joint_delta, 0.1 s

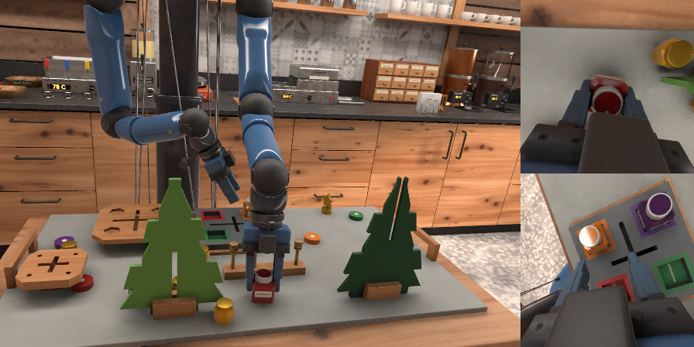R joints -42 1 106 20 -85 -33, 353 137 113, 3 50 -87, 98 -20 -8, 58. L joints -6 36 48 1 -70 -4, 687 148 50, 24 -4 -97, -17 -99 0, 45. Torso joints 725. Base. Camera 1350 -46 541, -91 23 -34, 22 97 8

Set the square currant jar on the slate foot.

R549502501499471604500 L498487575498438509490 B500500500
